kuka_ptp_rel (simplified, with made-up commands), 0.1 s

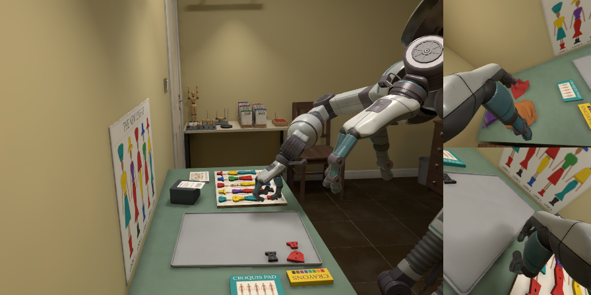R joints 76 70 -79 127 30 -53 58, 587 -250 51, 3 -1 -100, 96 26 3, 15, tips 24 33 133, 26 83 136, 9 54 93. L joints 105 94 -59 141 71 -86 66, 498 416 403, 2 1 -100, -94 -35 -3, 119, tips 22 14 152, 30 -130 154, 6 -130 154. Torso joints 460. Base. Camera 783 1053 645, -1 -96 -26, -100 1 -2

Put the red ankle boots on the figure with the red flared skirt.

R: PTP_REL {A1 1.33, A2 -0.34, A3 -1.20, A4 -0.88, A5 4.65, A6 3.44, A7 -8.52}
R: GRIP(14.8)
